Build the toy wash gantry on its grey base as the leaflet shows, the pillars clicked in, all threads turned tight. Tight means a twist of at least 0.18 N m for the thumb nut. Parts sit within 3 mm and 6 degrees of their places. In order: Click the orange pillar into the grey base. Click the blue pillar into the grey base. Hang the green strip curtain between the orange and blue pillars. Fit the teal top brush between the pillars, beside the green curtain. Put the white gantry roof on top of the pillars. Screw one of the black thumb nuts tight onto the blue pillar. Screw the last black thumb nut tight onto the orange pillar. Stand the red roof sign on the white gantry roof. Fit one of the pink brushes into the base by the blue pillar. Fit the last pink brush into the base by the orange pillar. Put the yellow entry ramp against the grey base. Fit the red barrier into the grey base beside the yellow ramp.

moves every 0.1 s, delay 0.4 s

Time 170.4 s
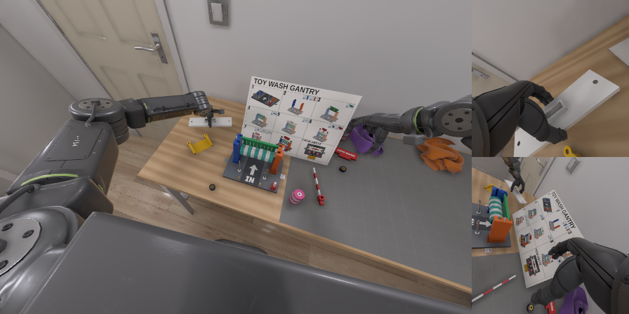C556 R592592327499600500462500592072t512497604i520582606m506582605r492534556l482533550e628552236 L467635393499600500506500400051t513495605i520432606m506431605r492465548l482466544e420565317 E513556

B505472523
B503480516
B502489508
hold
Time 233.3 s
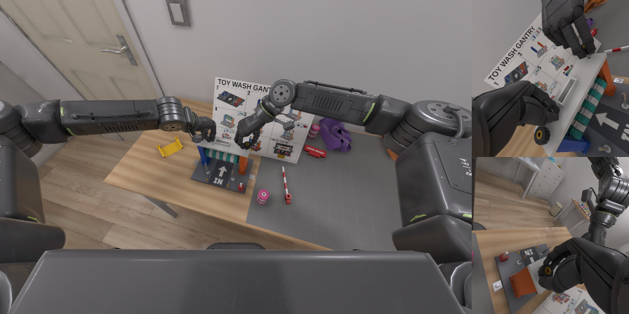C556 R509607335501600500403500475019t513522604i520554605m505554605r491535547l482535543e592556303 L474613345500600500438500421000t512465605i520457605m506457605r492466555l482467550e395549293 E500556

L500510501r500500498
Lr500500498l500500498
Lr500500498l500500498
Lr500500498
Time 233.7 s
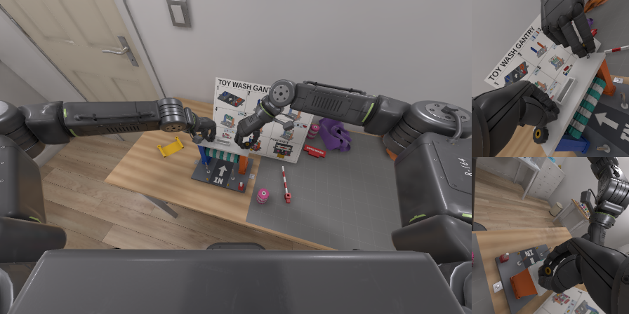C556 R509608336501600500403501475019t513522604i519554605m505554605r491536547l482535543e591556304 L474613346500600501438500421000t512463604i520459605m505458605r492466553l483467548e396550295 E500556

Lr500500498l500499498
hold
Lr499499499
Ll500499499
R500502502499500501500 L500509501r500499499
R500504504498500502500t500512497 Lr500499499
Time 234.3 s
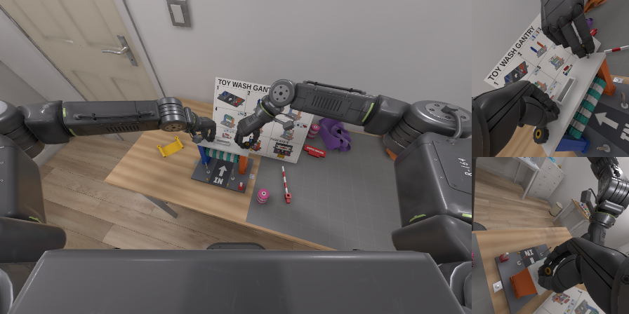C556 R509607335501600500403501475019t514522604i519554605m505554605r491536547l482535543e591556304 L474613345499600500438500421000t512464604i520459605m505458605r492466549l482467544e396549294 E500556

R500506504
R500507502 Lr500499499
R500507501
R500507501 Lr500499499
R501507501
R501507501
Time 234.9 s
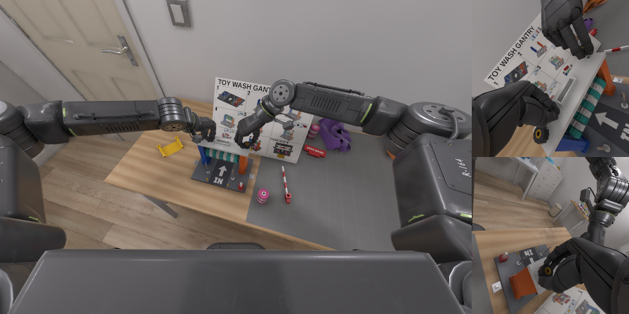C556 R509609336499600498403499475019t513522604i519554605m505554605r491536547l482535543e591558304 L474613345499600500438500421000t512464604i520459605m505458605r492465547l482465543e396549294 E500556

hold
hold
R501500501
hold
